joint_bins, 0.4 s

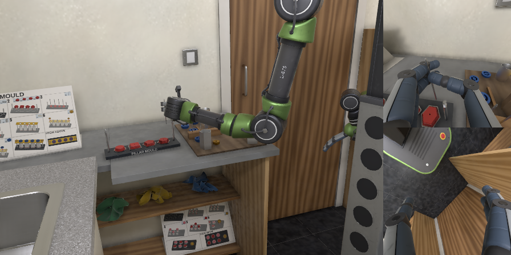R joints -37 -42 129 -4 -108 -3, 179 -159 824, 26 16 -95, 72 62 31, 126, tips 0 -75 146, 12 74 147, -12 74 147. L joints 38 5 96 75 -81 16, 627 417 1031, 98 3 -19, 1 -99 -12, 0, tips 0 -22 123, 12 -23 148, -12 -21 148. Torso joints 678. Base. Camera -605 881 1384, 86 -39 -33, -43 -90 -6

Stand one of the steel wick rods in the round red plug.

128 128 128 128 128 128 255 128 128 128 128 128 128 128 128 128 156 159 75 133 114 103 0 128 128 128 128 128 128 128 128 128 128 128 128 128
